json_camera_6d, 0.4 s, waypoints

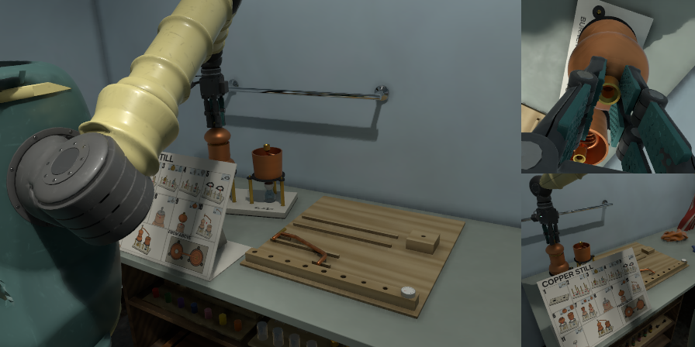R -146 -171 1504, 6 94 34, 31 -34 89, 16. Camera 1397, -6 -94 -34
{"arm": {"position": [-0.146, -0.171, 1.504], "rotation": [-0.949, -0.050, 0.310, 0.308, -0.344, 0.887], "gripper": 0.016}}

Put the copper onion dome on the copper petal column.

{"arm": {"position": [-0.146, -0.164, 1.506], "rotation": [-0.949, -0.051, 0.310, 0.309, -0.344, 0.887], "gripper": 0.001}}
